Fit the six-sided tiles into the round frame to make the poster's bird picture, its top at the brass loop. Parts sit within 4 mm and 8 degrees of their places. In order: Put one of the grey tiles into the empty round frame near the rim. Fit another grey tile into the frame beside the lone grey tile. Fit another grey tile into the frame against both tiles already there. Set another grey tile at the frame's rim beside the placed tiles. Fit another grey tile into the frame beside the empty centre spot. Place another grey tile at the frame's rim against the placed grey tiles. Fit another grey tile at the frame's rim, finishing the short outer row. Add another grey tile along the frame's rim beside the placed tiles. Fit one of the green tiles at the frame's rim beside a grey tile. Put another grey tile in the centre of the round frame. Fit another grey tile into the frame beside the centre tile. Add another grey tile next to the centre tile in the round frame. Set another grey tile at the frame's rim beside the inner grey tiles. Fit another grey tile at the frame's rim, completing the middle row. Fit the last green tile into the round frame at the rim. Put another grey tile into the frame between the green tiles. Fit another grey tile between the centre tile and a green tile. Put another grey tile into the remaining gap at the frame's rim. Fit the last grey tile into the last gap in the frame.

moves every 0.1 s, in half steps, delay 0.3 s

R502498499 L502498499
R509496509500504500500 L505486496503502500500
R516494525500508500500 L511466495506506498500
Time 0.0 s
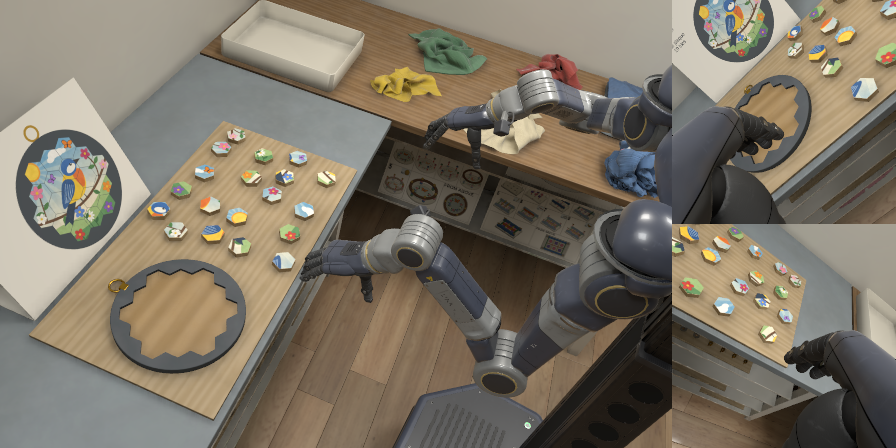C547 R586704505500600500412500548096t515488623i521606624m504606625r487607622l472604602e665689535 L526719421500600500588500452096t515512623i521394624m504394625r487393622l472396602e599721385

R529488546500514500500 L519438491510510497500
R538482566500518500500 L526416491514514495500
R539484568500518500500e553494498 L526416491515514494500
R533488552500516500500e540492498 L519434491512510496500
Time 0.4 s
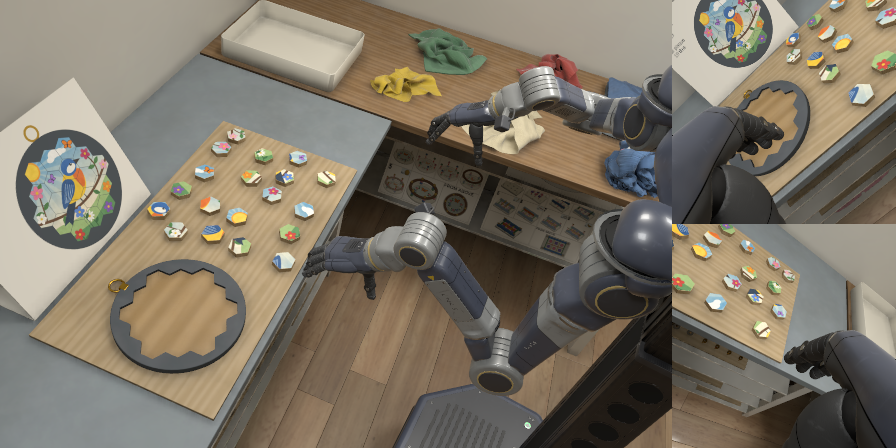C547 R590703511500600500415500553096t515488623i521606624m504606625r487607622l472604602e670689535 L528712420501600504586501448096t515512623i521394624m504394625r487393622l472396602e594720386

R524490540500514500500e529494496 L514446495510508497500e451478481
R521490536502512499500 L514450495510510497500e446476440
R529486546503514500500 L517440490512510496500e436464408
R538482562501518502500 L523420488515514494500e427444397
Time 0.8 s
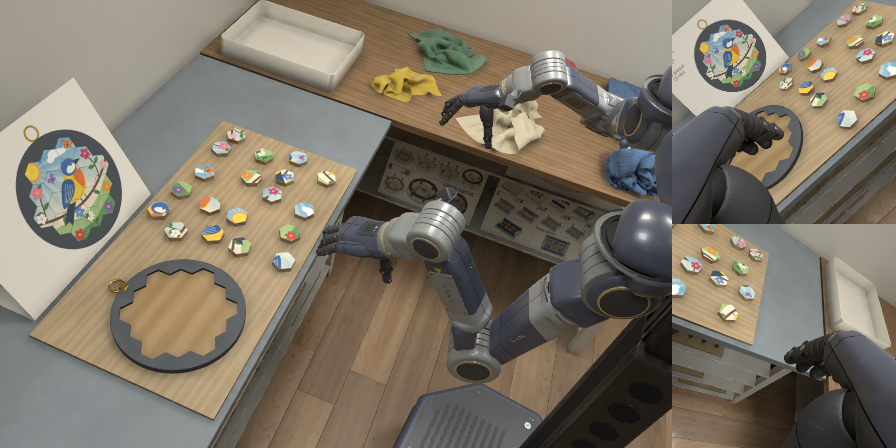C547 R597700523500600499422500563096t515488623i521606624m504606625r487607622l472604602e680688534 L532696419504599514581505441096t515512623i521394624m504394625r487393622l472396602e582715386

R544482574500522500500 L528406487517516493500e428430409
R546482580500524500500 L531402488517516493500e437428430
R546482580500524500500 L530400490520516493500e445426441
R546480580502522499500 L529400492520518493500e456424440
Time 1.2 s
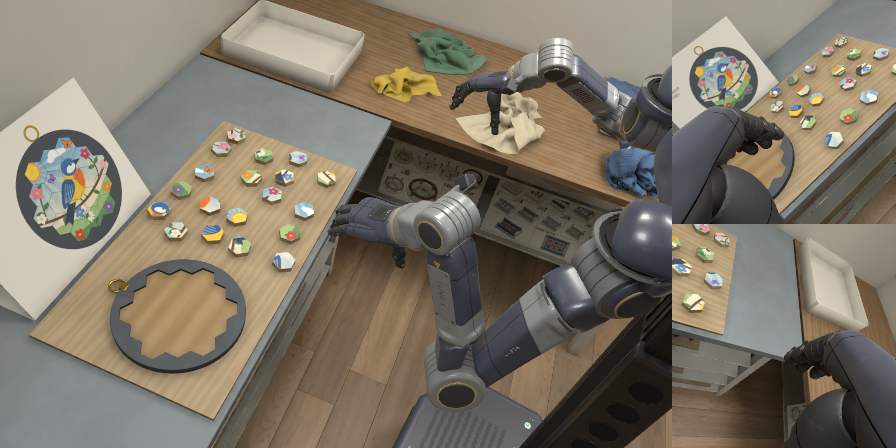C547 R604697536500600500432500573096t515488623i521606624m504606625r487607622l472604602e688687532 L537680417510597523575508434096t515512623i521394624m504394625r487393622l472396602e568704366

R545480579502522499500 L527400490520518493500e467420438
R545480579500524500500 L529400489520518493500e477420435
R543482573500522500500 L527410490518516494500e488426439
R538484562500518500500 L524424492514514495500e498436447
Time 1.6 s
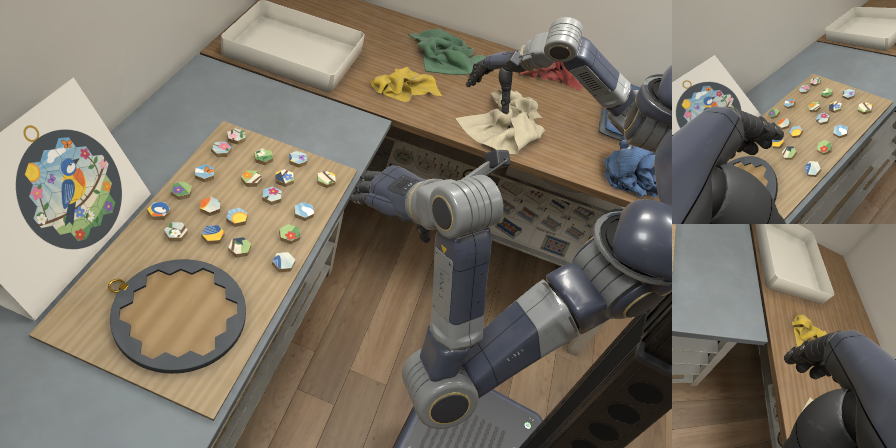C547 R614693554500600500445500584096t515488623i521606624m504606625r487607622l472604602e695684531 L543658416517593533567514427096t515512623i521394624m504394625r487393622l472396602e558687352

R527488544503514500500 L518442494512510496500e503452460
R518492529503510500500 L514460495508506497500e502470476
R510496517 L508478497506504498500e502484489
R505498506500502500500
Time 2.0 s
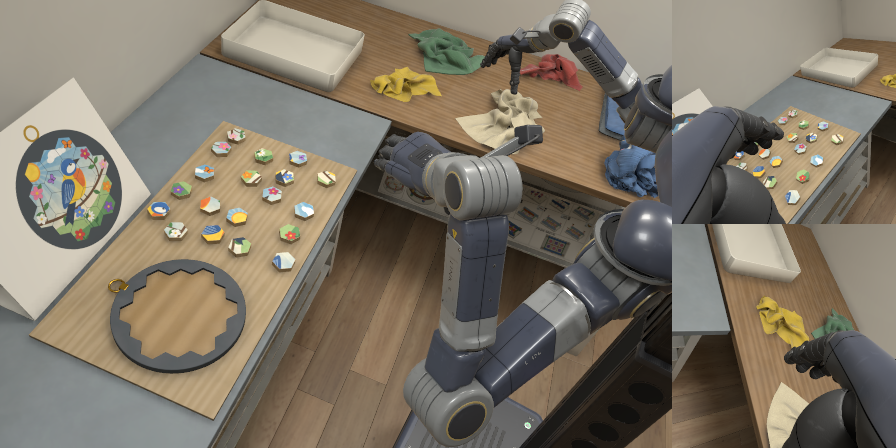C547 R621690568500600500458500591096t515488623i521606624m504606625r487607622l472604602e697681531 L548641415524588541559520422096t515512623i521394624m504394625r487393622l472396602e556672340

hold
hold
L503500498
hold
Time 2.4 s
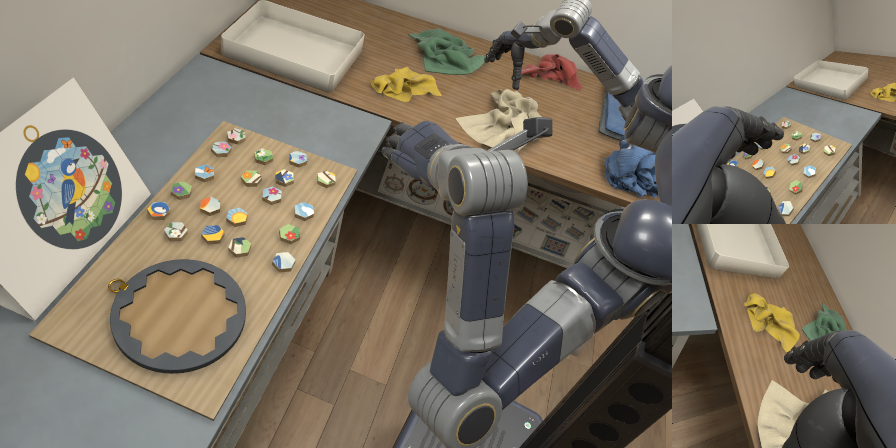C547 R622690571500600500460500592096t515488623i521606624m504606625r487607622l472604602e698681531 L549638415526587543558521422096t515512623i521394624m504394625r487393622l472396602e557670339

hold
R502498496 L504500495
hold
R503498498
hold
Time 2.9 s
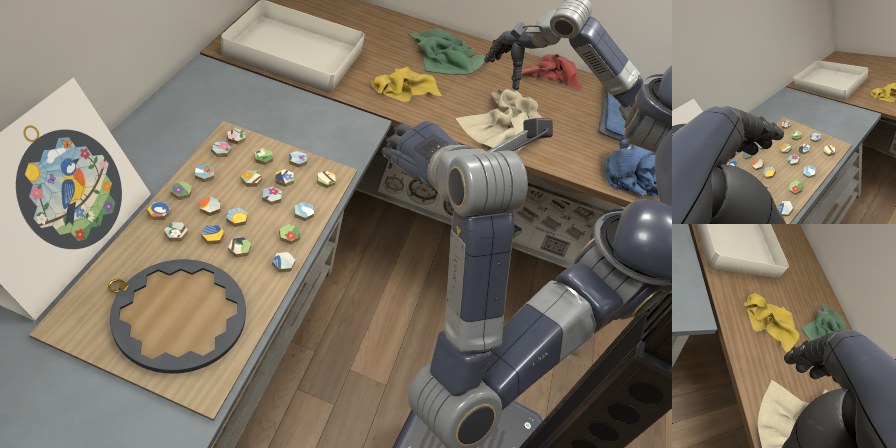C547 R622690570500600500460500592096t515488623i521606624m504606625r487607622l472604602e698681531 L549638414526587543558521422096t515512623i521394624m504394625r487393622l472396602e557670339

hold
R502498499
B504501504
B512503512
B522506521
B530509528
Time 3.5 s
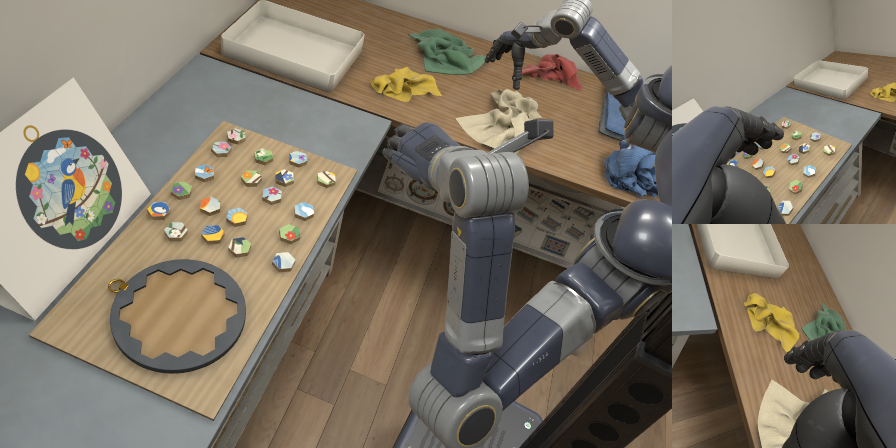C547 R622689570500600500460500592096t515488623i521606624m504606625r487607622l472604602e697681532 L550638414526587543558521422096t515512623i521394624m504394625r487393622l472396602e557670338

B537511535
B543513542
L498500497 B548515547
B552517550
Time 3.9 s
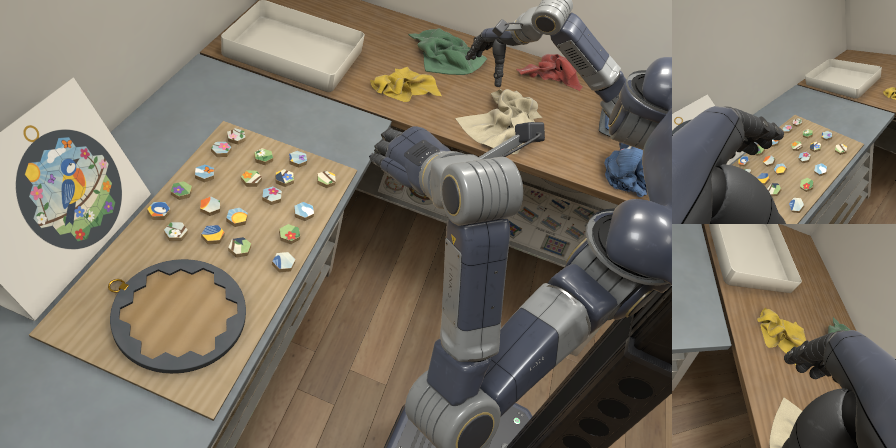C547 R602689570500600500453500589096t515488623i521606624m504606625r487607622l472604602e675681537 L540638409522587544564522426096t515512623i521394624m504394625r487393622l472396602e551670333

B554517553
B555518554
B555518554
B554517552
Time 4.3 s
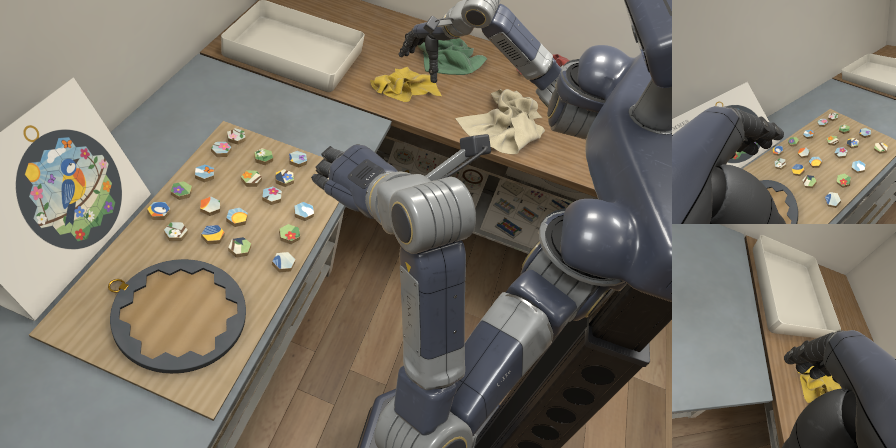C547 R557690564500600500441500581096t515488623i521606624m504606625r487607622l472604602e633681542 L519638396516587547574521436096t515512623i521394624m504394625r487393622l472396602e542670322

B551515550
B546514546
B541513540
B535511533
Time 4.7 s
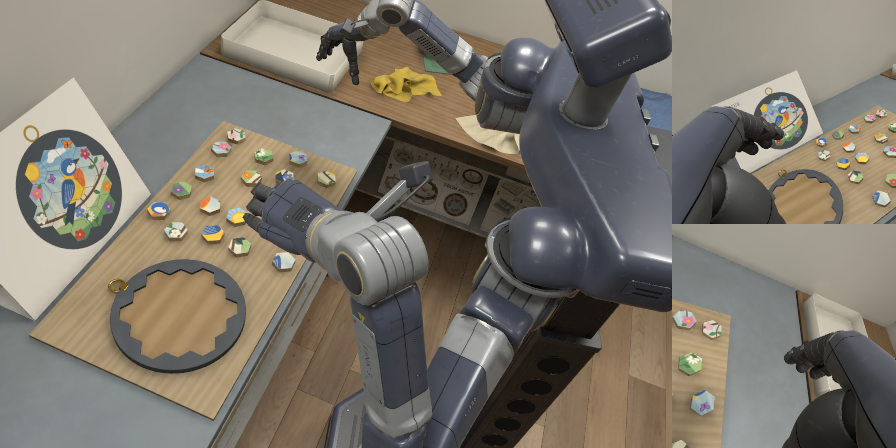C547 R509690549500600500429500570096t515488623i521606624m504606625r487607622l472604602e589681541 L499639377508587549583521449096t515512623i521394624m504394625r487393622l472396602e534670308

B527508527
B519505519
B510503510
hold
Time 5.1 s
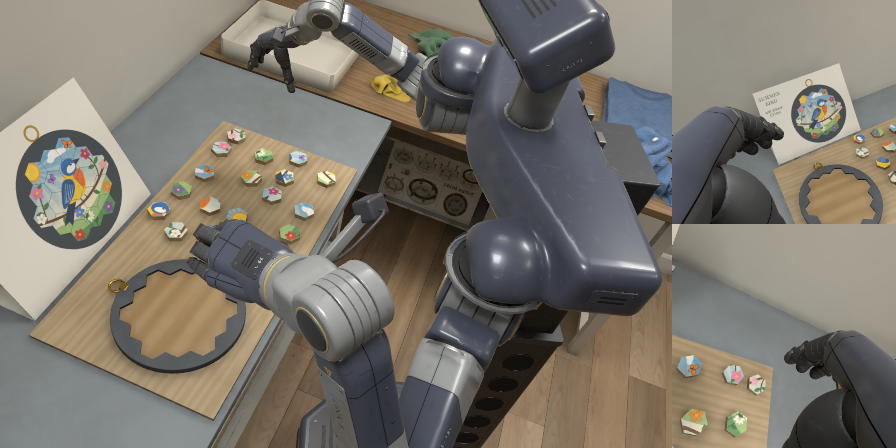C547 R477689534500600500421500561096t515488623i521606624m504606625r487607622l472604602e560681535 L487639362502587550589521459096t515512623i521394624m504394625r487393622l472396602e530670298

hold
hold
hold
hold
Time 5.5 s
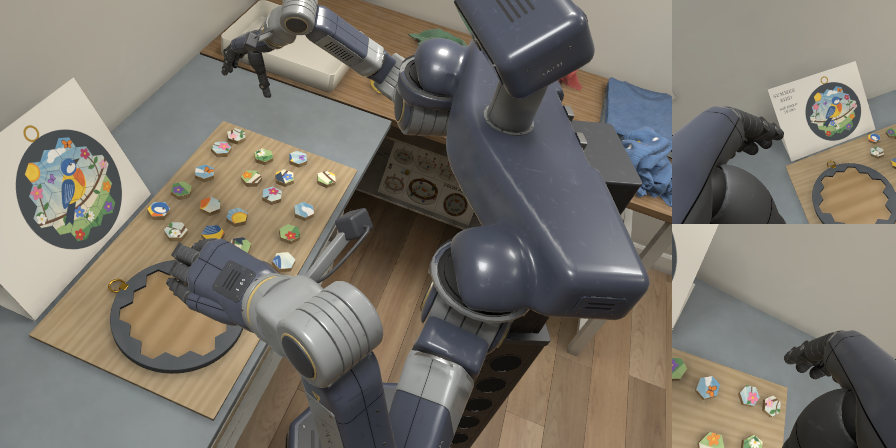C547 R471689530500600500419500559096t515488623i521606624m504606625r487607622l472604602e556681534 L485638358501587550590521461096t515512623i521394624m504394625r487393622l472396602e530670297

hold
hold
hold
hold
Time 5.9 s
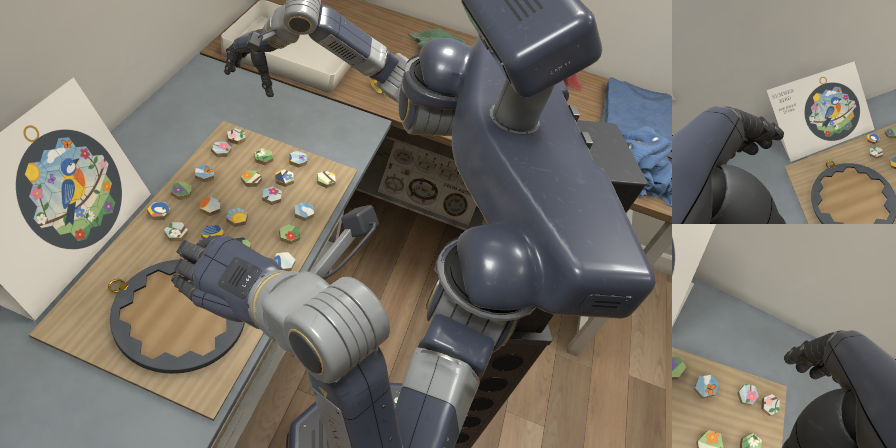C547 R471689530500600500419500559096t515488623i521606624m504606625r487607622l472604602e555681534 L485639359501587550590521461096t515512623i521394624m504394625r487393622l472396602e530670297

hold
R502502499 L502502499
R500510500e497510500 L500510500e498510501
R502520499e498522501 L502522499e498522501
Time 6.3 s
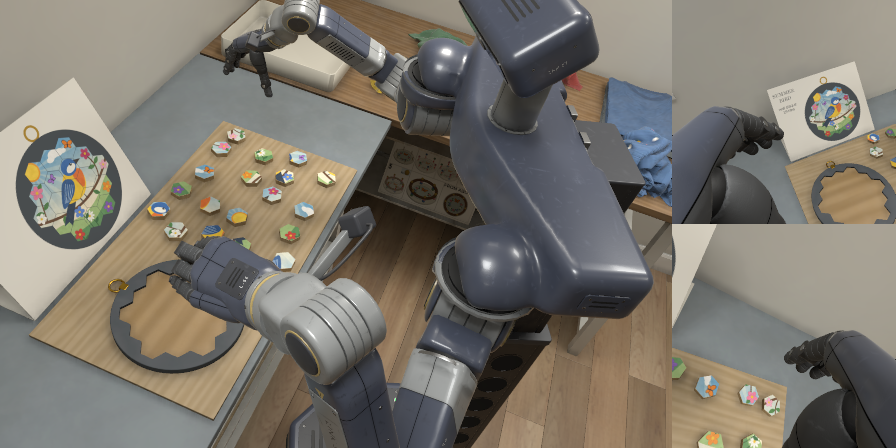C547 R471689530500600500419500559096t515488623i521606624m504606625r487607622l472604602e556681534 L486638359501587550590522461096t515512623i521394624m504394625r487393622l472396602e530670297

R502532499e498534501 L503532500e498534501
R503542500e500542500 L503542500e501544502
R503552500e502548496 L503552500e502552503
R502546499e500546497 L503548498e501548502
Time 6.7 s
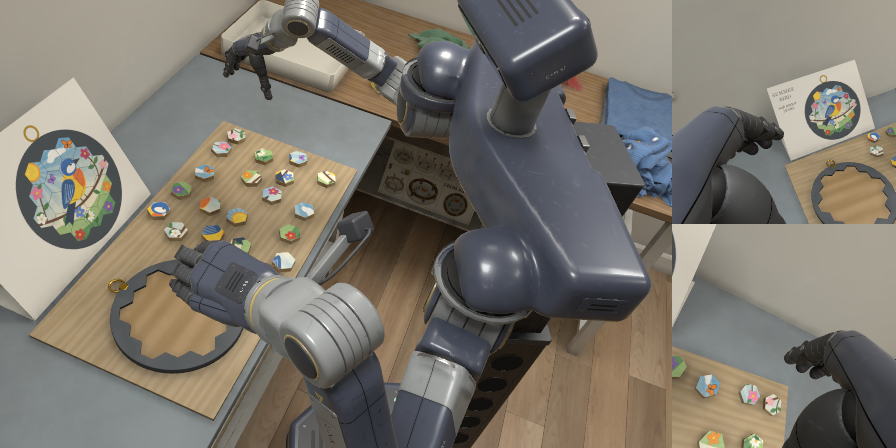C547 R471693530500600500419500559096t515488623i521606624m504606625r487607622l472604602e556685534 L485642359501587550590521461096t515512623i521394624m504394625r487393622l472396602e530675297

R502540499e497540500 L503540498e500540500
R502538499e498540501 L503538500e499538498
R503540500e498540501 L503538500e497540500
R503542500e500544500 L503542500e498544501
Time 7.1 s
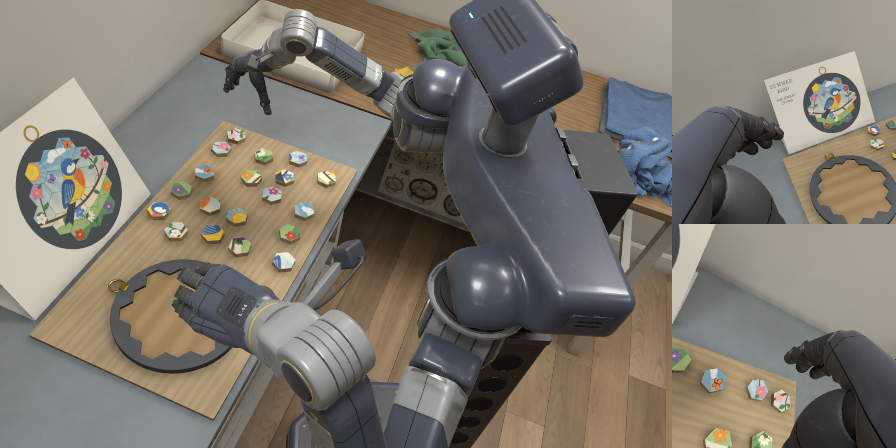C547 R471703530500600500419500559096t515488623i521606624m504606625r487607622l472604602e556695534 L485653359501587550590521461096t515512623i521394624m504394625r487393622l472396602e530686297

R502540499e497540500 L503540500e500540500
R502538499e497538500 L503538500e500538500
R503536498e498538501 L503538498e500538500
R504540499e500542500 L503540498e498542501
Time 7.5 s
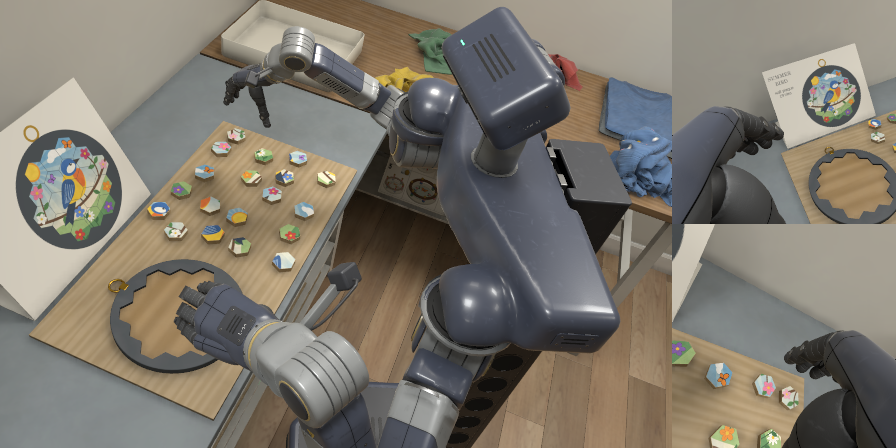C547 R471713530500600500419500559096t515488623i521606624m504606625r487607622l472604602e556705534 L485662359501587550590521461096t515512623i521394624m504394625r487393622l472396602e530695297

R503540500e498542501 L502540499e498542501
R500540500e497540500 L503540500e498540501
R502536499e497538500 L503538500e500538500
R502534499e498536501 L503534500e499536498
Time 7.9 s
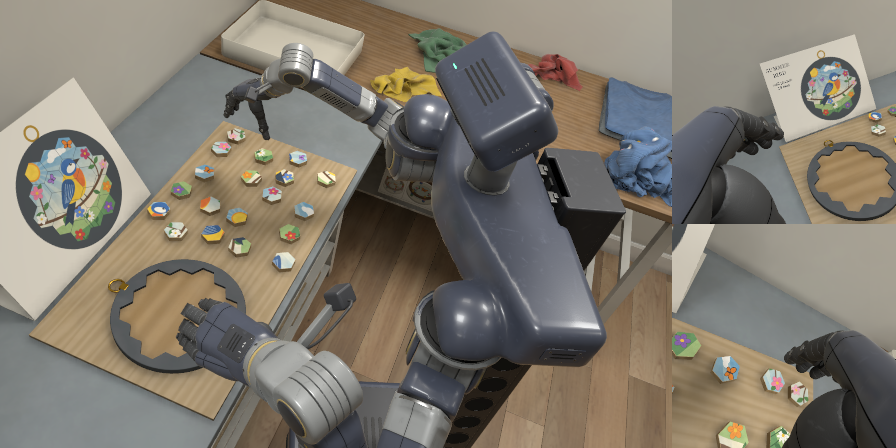C547 R471722530500600500419500559096t515488623i521606624m504606625r487607622l472604602e556714534 L485671359501587550590521461096t515512623i521394624m504394625r487393622l472396602e530704297

R503528500e495532504 L502528499e496530498
R503518500e494522505 L502516499e496518498
L503506500
hold
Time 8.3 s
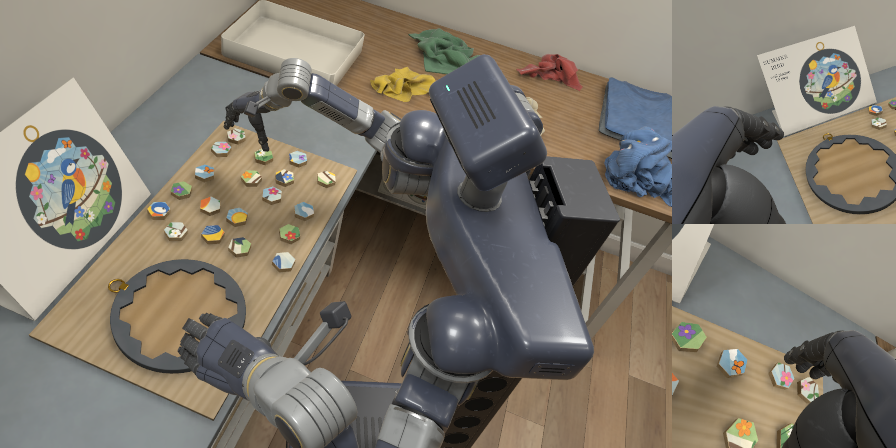C547 R471730530500600500419500559096t515488623i521606624m504606625r487607622l472604602e556722534 L485679359501587550590521461096t515512623i521394624m504394625r487393622l472396602e530711297

hold
hold
hold
hold
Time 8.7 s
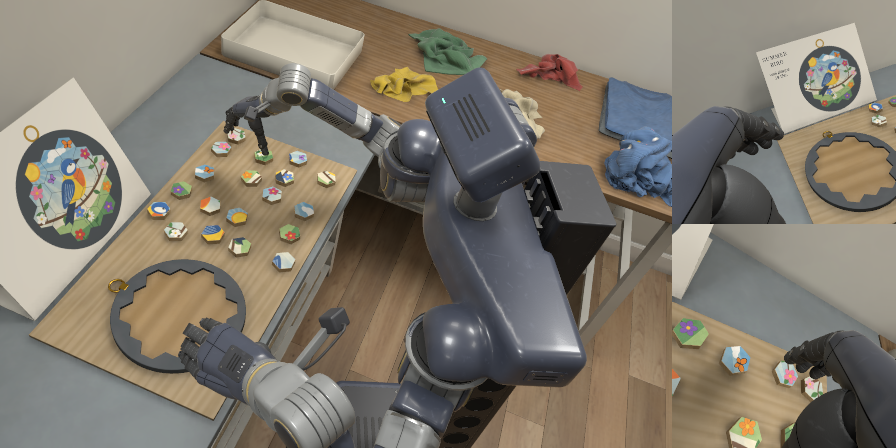C547 R471731530500600500419500559096t515488623i521606624m504606625r487607622l472604602e555723534 L485680359501587550590521461096t515512623i521394624m504394625r487393622l472396602e530712297

Rr500497501
Ri501500500m501500500r500476499l501488505
Ri502500500m502500500r501442481l505457504
Rr502440455l507437481
Ri502500500r502462451l505450456
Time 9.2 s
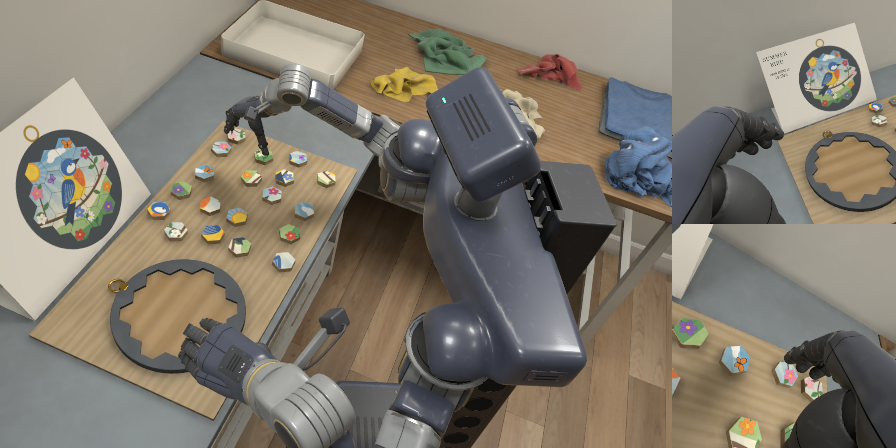C547 R471731530500600500419500559096t515488623i521606624m504606625r487600623l472602604e555723534 L485680359501587550590521461096t515512623i521394624m504394625r487393622l472396602e530712297

Rr501489467l503477458
Rr501499488
Rl500501491
R496504501500502500500t500505501i500492501m500494500r500500495l500501495
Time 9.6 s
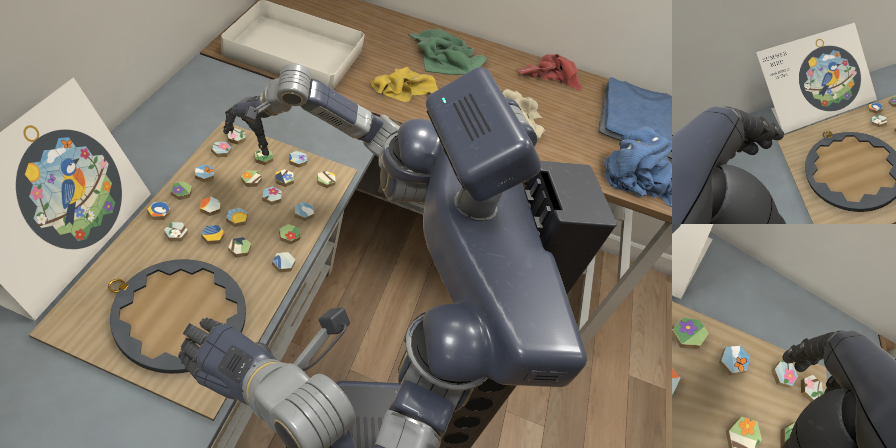C547 R471731530500600500419500559096t515488623i524605624m506606625r489540573l478538569e555723534 L485680359501587550590521461096t515512623i521394624m504394625r487393622l472396602e530712297

R482516506500506500500t500511501m500489500
R465534513500510500500t500508501i500493501m500495500r500500497
R445552520500516500500t500505500i500497500m500495500 L502500499
R433566524500522500500t500503501i500497500r500500499
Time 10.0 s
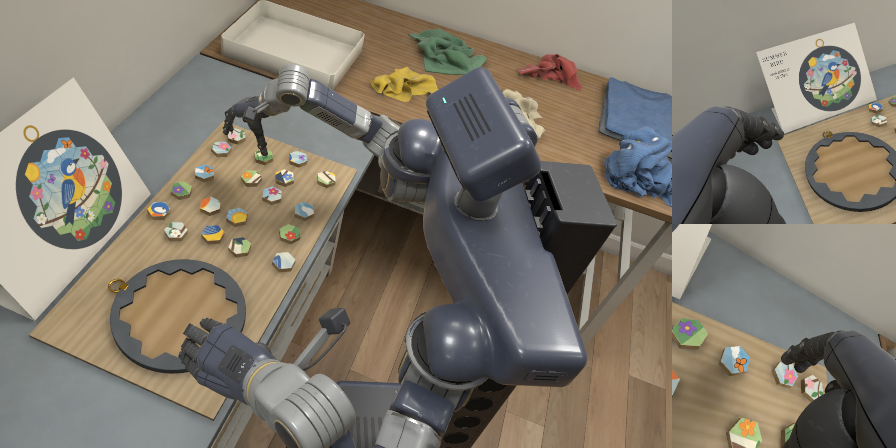C547 R469733531500600500421500561092t515493624i524599625m506601625r490540567l478539560e554723534 L486680359501587550590521461096t515512623i521394624m504394625r487393622l472396602e530712297

R427570526501522502500t500501500i500500499m500499500e451510487
R430568526501522502500i500500499m500499500e451506487
R442558522501518502500i500501500e453504487
R455548516501514502500i500500501
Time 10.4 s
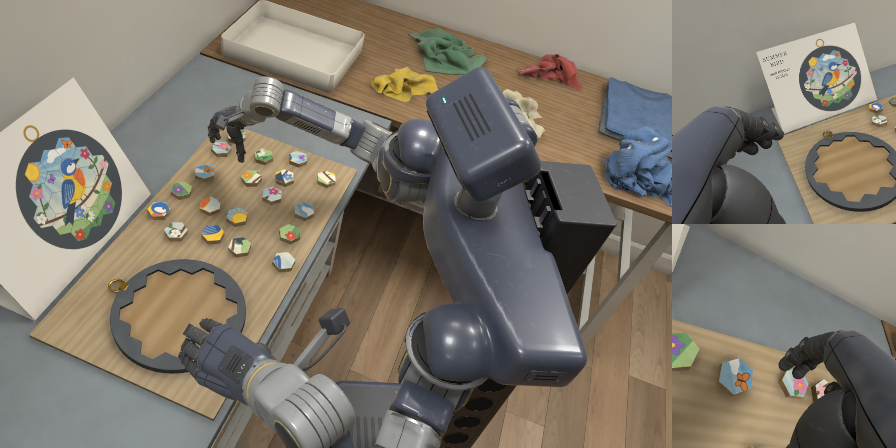C547 R455746536500600500430501572082t515499625i524595625m506596625r490540566l478539560e545726531 L485680359501587550590521461096t515512623i521394624m504394625r487393622l472396602e530712297

R469540512501510502500
R481536509501508502500i500499500
R492532503
R499524498
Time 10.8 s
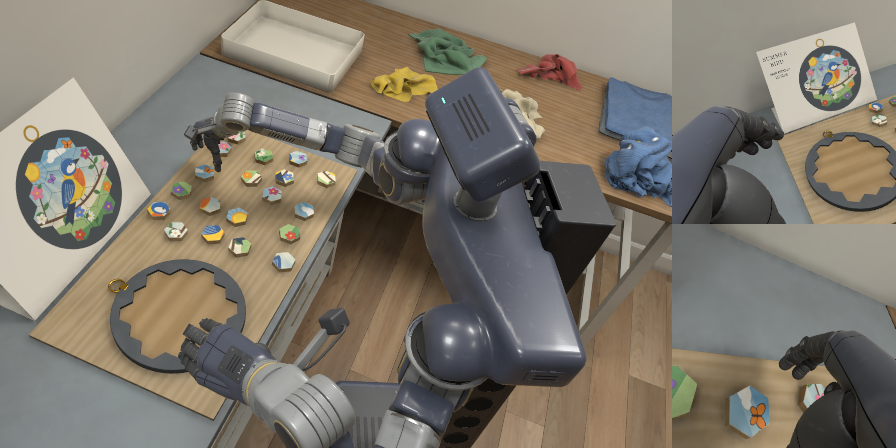C547 R444758540501600500439501579083t515498624i524596626m506596625r490540566l478539559e537727529 L485680359501587550590521461096t515512623i521394624m504394625r487393622l472396602e530712297

R502512499
hold
hold
R504512502t500502500i500498500m501498500
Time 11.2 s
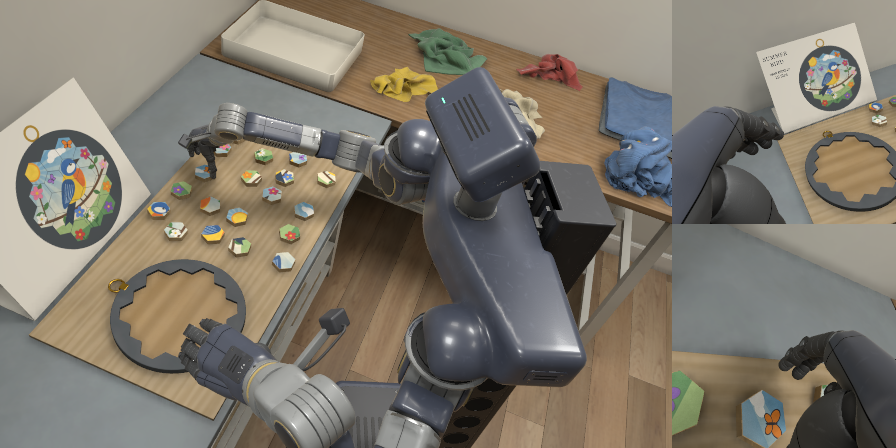C547 R443763540500600500440500580082t515498624i524595625m506596625r490540566l478539559e536730527 L485680359501587550590521461096t515512623i521394624m504394625r487393622l472396602e530712297

R504526502t500510500i500490500m501490500
R504528502t500512500i500488500m500488500
R503522500t500512500i500488500m500488500
R502514499t500511500i500488500m500488500
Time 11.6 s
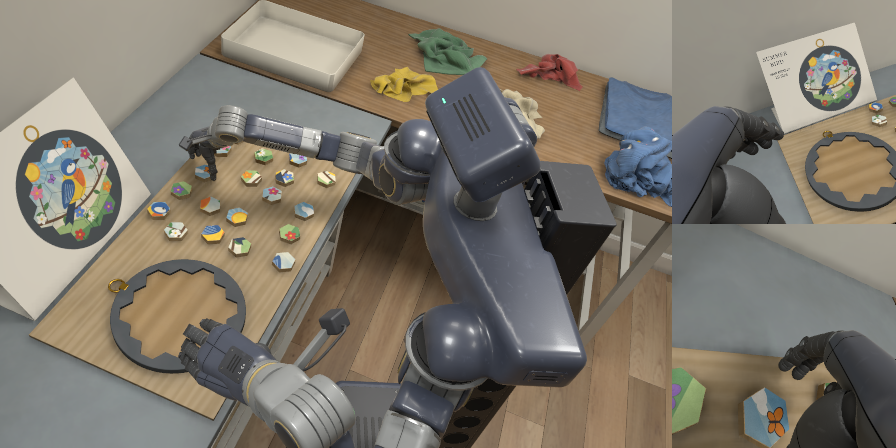C547 R443766541500600500440500580076t515501624i524592625m507593625r490540566l478539559e537731526 L485680359501587550590521461096t515512623i521394624m504394625r487393622l472396602e530712297

R502506499t500511500i500490500m500489500
Ri500495500m500495500
R503500500t500498500i500499500
Rt500502499i500498499m500498499l501500499
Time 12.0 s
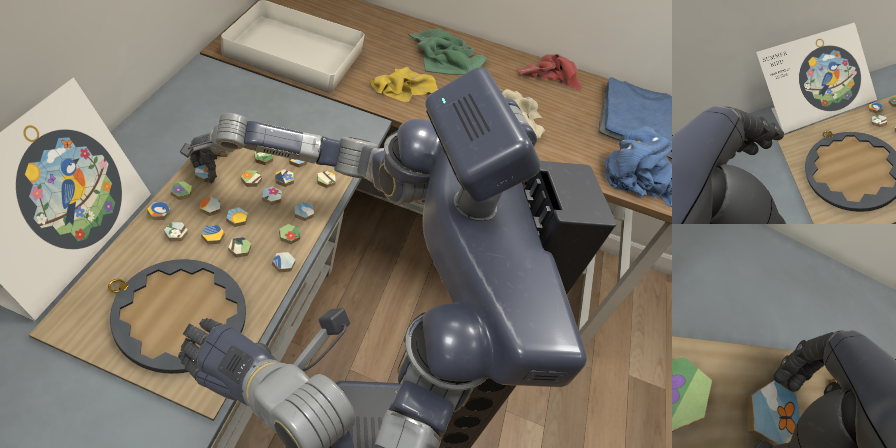C547 R443770541500600500440500580046t515515624i524576625m506577625r490540566l478539559e538733525 L485680359501587550590521461096t515512623i521394624m504394625r487393622l472396602e530712297

Rt500505499i499496499m500497499r500500497l501500497
R502496499e496492505
R502488499t500507499i500496500m500497499r500500497l501500497
R501476502r500500497l501500498
R500466497l500500498
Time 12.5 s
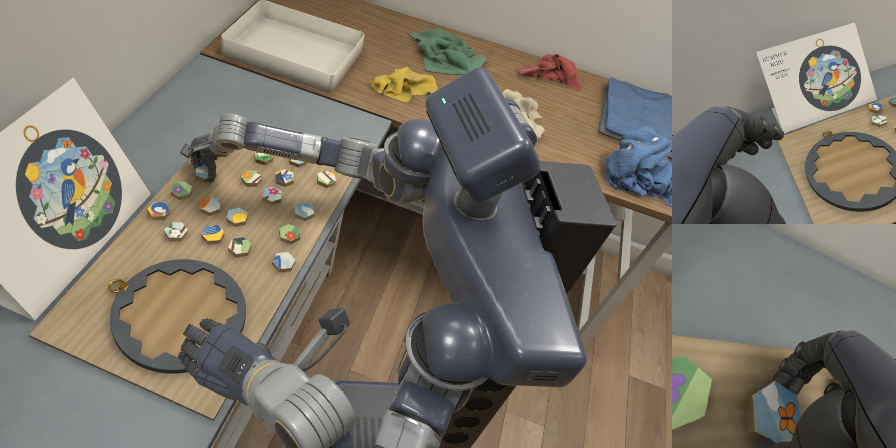C547 R443770541500600500440500580045t515515624i523575625m506576625r490540563l479539557e538732526 L485680359501587550590521461096t515512623i521394624m504394625r487393622l472396602e530712297

R499460481500494500500t501507500m500497500r500500497l500500498
R497460462500488500500
R493466433500478500500r500501498l500501498e490490503
R489478407499468498500e486494498
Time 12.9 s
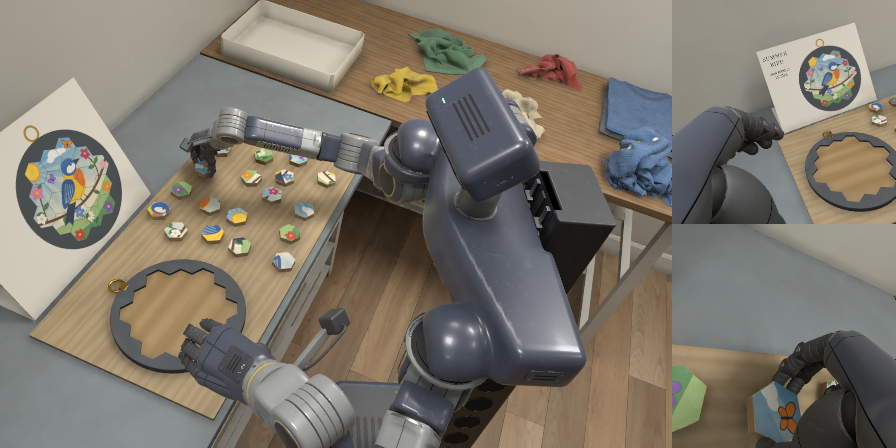C547 R443764539500600500439500579045t515516624i524575625m507575625r490540560l479539555e537730527 L485680359501587550590521461096t515512623i521394624m504394625r487393622l472396602e530712297

R486488386500460500500e481502491
R484496373500456500500r500501499l500501499e478506486
R485500370500454500500e471504484
R483498369497454500500e464500484
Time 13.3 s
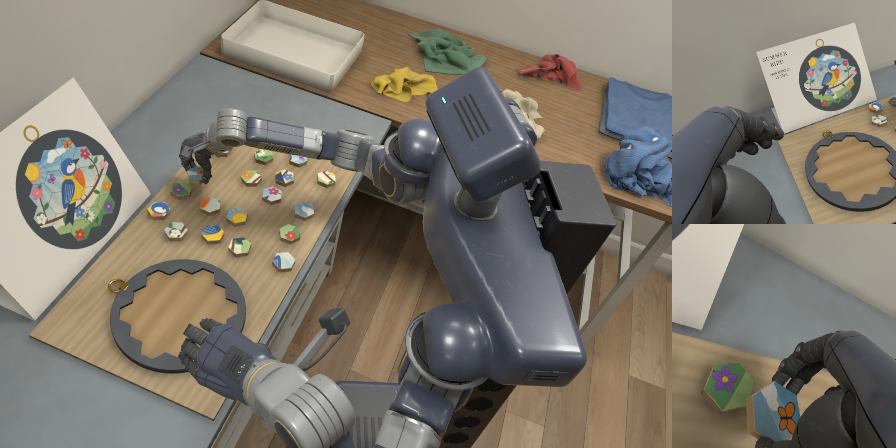C547 R440759520500600500423500563045t515516625i524575625m507575625r490540559l478540553e534729526 L485680359501587550590521461096t515512623i521394624m504394625r487393622l472396602e530712297

R485498370497454500500r500502499e459498481
R485498370500454500500e454496477
R486500369500456500500e451496474
R486502372498456501500e448494469
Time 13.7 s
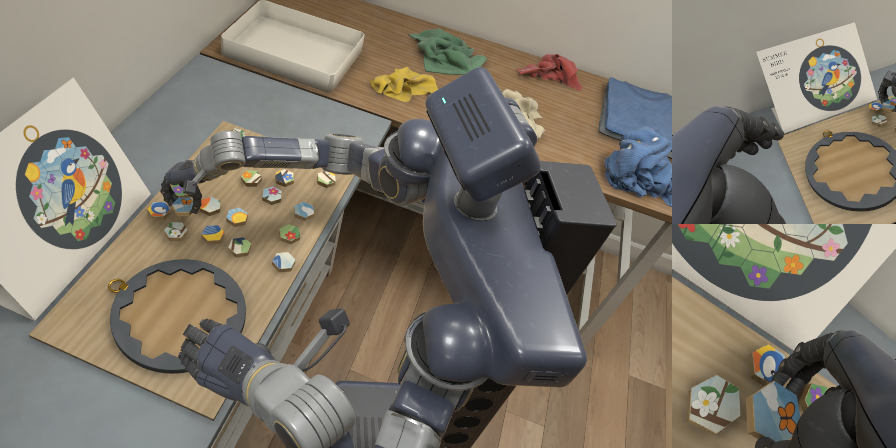C547 R437759492501600500406501533045t515516625i524575625m507575625r490541558l478541552e527729523 L485680359501587550590521461096t515512623i521394624m504394625r487393622l472396602e530712297

R486508382498458501500e452494468
R486512396498464501500e456494467
R491512423498472501500
R495512449500482500500
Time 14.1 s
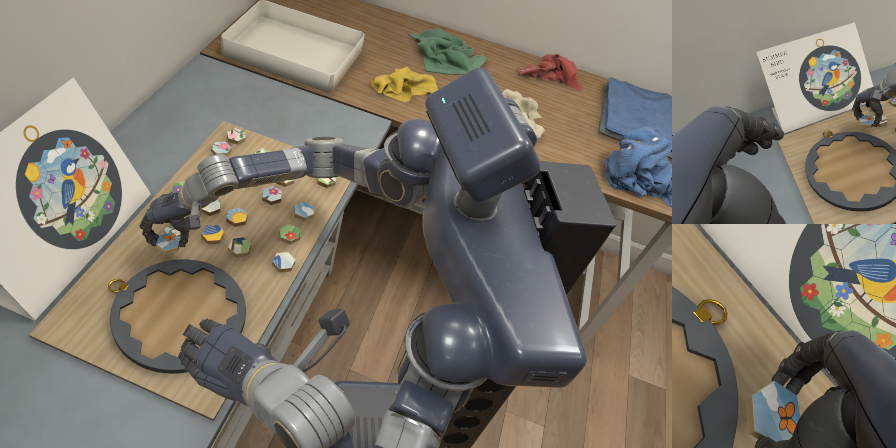C547 R433760464501600500400501500045t515516625i524575625m507575625r490543557l478541552e515728516 L485681359501587550590521461096t515512623i521394624m504394625r487393622l472396602e530712297

R500508476500490500500
R502504493
R501500502498500501500
R501498502
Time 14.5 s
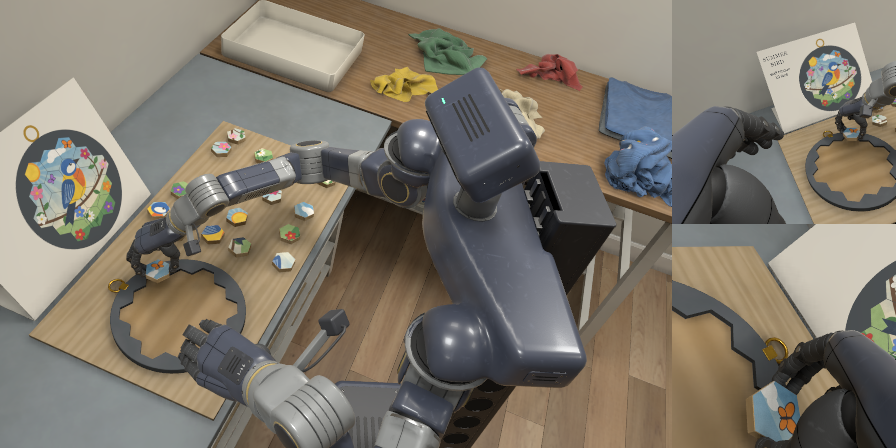C547 R431762451501600501401501485045t515516625i524575625m507575625r490543557l478541552e510728512 L485681359501587550590521461096t515512623i521394624m504394625r487393622l472396602e530712297

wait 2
R502498503
hold
R501498502
hold
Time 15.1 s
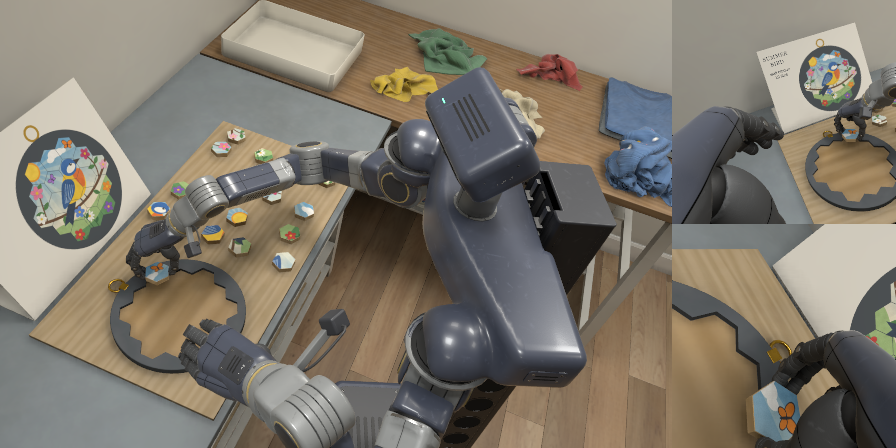C547 R431762451500600500401500484045t515516625i524575625m507575625r490543557l478541552e511728512 L485681359501587550590521461096t515512623i521394624m504394625r487393622l472396602e530712297

hold
R502508499501502502500
R502516499
R502518499498502501500
R501516502
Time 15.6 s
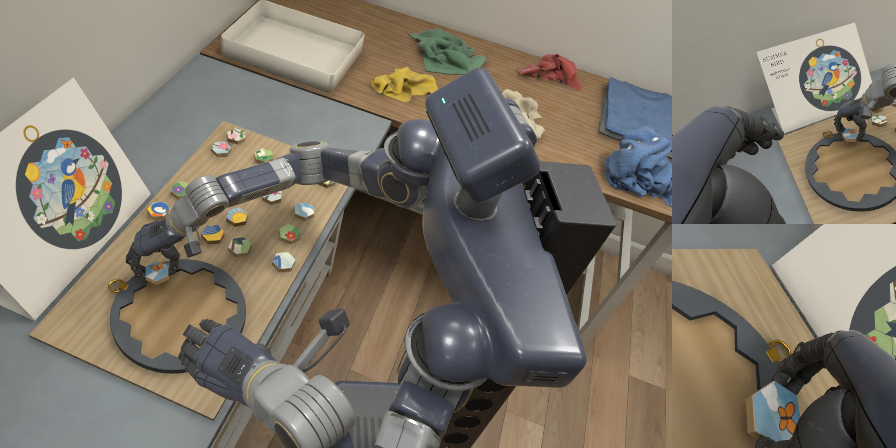C547 R431763451500600500401500485045t515516625i524575625m507575625r490543557l478541552e511728511 L485680359501587550590521461096t515512623i521394624m504394625r487393622l472396602e530712297

R501510504
R500504503
R500502503
hold
